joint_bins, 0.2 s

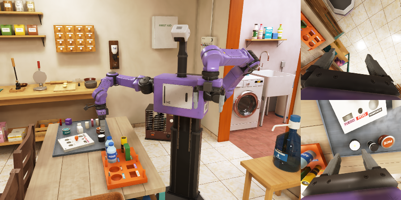R joints 57 99 117 124 61 100 38, 371 -415 957, 0 0 -100, -68 -73 0, 64. L joints 152 33 38 79 -4 -115 62, 519 273 1231, 0 0 -100, 0 100 0, 94. Torso joints 766. Base. Camera 1445 457 1534, -86 -42 -29, -44 90 0

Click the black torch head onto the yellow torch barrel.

127 130 119 126 129 116 130 175 128 128 128 128 128 128 128 255 128 128 128 128
